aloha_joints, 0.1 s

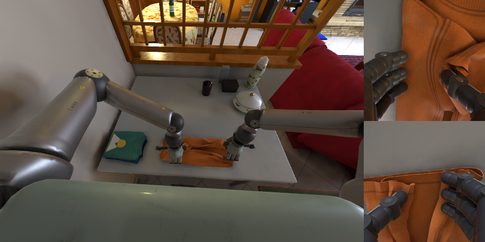R joints 81 52 -116 119 -63 -21 -27, 382 -253 34, 1 -1 -100, -100 0 -1, 41, tips 0 -30 145, 23 29 146, 0 29 146, -23 28 146. L joints 83 14 -118 115 -65 -20 9, 350 45 38, 3 -1 -100, 100 1 3, 41, tips 0 30 145, 23 -29 147, 0 -29 147, -23 -29 147. Torso joints 808. Base. Head 3 56. Camera 126 2 722, 56 3 -83, 5 -100 0
[1.455, 0.252, -2.065, 2.015, -1.130, -0.351, 0.158, 0.33, 0.000, 0.030, 0.145, 0.023, -0.029, 0.147, 0.000, -0.029, 0.147, -0.023, -0.029, 0.147, 1.415, 0.906, -2.023, 2.071, -1.099, -0.362, -0.465, 0.33, 0.000, -0.030, 0.145, 0.023, 0.029, 0.146, 0.000, 0.029, 0.146, -0.023, 0.028, 0.146, 0.808, 0.000, 0.000, 0.000, 0.054, 0.977]

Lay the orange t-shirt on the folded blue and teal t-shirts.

[1.457, 0.256, -2.057, 2.039, -1.140, -0.339, 0.178, 0.33, 0.000, 0.031, 0.145, 0.023, -0.029, 0.147, 0.000, -0.029, 0.147, -0.023, -0.029, 0.147, 1.422, 0.921, -2.021, 2.108, -1.113, -0.364, -0.446, 0.33, 0.000, -0.030, 0.145, 0.023, 0.029, 0.146, 0.000, 0.028, 0.146, -0.023, 0.029, 0.146, 0.808, 0.000, 0.000, 0.000, 0.053, 0.977]
